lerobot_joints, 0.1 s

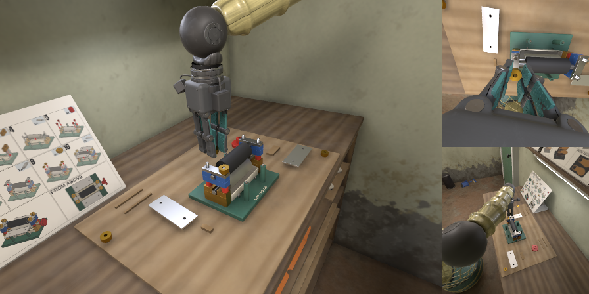R joints 121 36 54 101 -67 -71 -101, 756 -153 188, 0 0 -100, -43 -90 0, 20. Torso joints 608. Base. Camera 519 302 464, 38 -79 -48, -91 -40 -5
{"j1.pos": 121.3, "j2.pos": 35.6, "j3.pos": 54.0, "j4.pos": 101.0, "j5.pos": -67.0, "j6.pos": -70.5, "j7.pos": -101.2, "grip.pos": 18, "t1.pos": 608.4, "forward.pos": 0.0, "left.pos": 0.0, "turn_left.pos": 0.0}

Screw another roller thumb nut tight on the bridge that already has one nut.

{"j1.pos": 119.2, "j2.pos": 35.6, "j3.pos": 56.1, "j4.pos": 98.4, "j5.pos": -67.8, "j6.pos": -72.2, "j7.pos": -118.8, "grip.pos": 9, "t1.pos": 607.7, "forward.pos": 0.1, "left.pos": 0.0, "turn_left.pos": 0.0}
